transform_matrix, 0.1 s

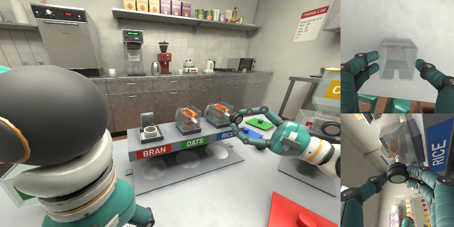R 538 -215 178, 69 71 15, -12 32 -94, 29, tips 0 -23 145, 12 23 146, -12 23 146. L 288 88 69, 0 0 -100, 45 -89 0, 59, tips 0 38 146, 12 -37 147, -12 -38 147. Base. Head 0 23. Camera 201 0 341, 92 0 -39, 0 -100 0
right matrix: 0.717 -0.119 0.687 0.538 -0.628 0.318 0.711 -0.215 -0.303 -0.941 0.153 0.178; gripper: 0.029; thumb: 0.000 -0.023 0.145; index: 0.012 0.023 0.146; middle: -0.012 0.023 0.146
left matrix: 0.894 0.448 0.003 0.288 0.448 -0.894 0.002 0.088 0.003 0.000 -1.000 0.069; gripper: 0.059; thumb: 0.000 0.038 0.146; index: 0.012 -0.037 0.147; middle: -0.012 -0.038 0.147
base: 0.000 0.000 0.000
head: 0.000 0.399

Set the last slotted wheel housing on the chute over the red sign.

right matrix: 0.715 -0.120 0.688 0.542 -0.629 0.318 0.709 -0.213 -0.304 -0.941 0.152 0.179; gripper: 0.015; thumb: 0.000 -0.008 0.139; index: 0.012 0.011 0.142; middle: -0.012 0.011 0.143
left matrix: 0.894 0.447 0.004 0.288 0.447 -0.894 0.001 0.088 0.004 0.001 -1.000 0.066; gripper: 0.039; thumb: 0.000 0.031 0.145; index: 0.012 -0.031 0.146; middle: -0.012 -0.032 0.146
